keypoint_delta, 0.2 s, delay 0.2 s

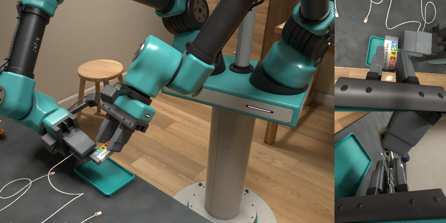R -166 430 545, 75 13 -65, -3 -97 -24, 14. L -117 410 550, -49 77 -40, -75 -14 65, 24. Camera 1330, 0 52 85, 100 0 0

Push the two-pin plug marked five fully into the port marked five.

R504501497 L500500500518503484481497516
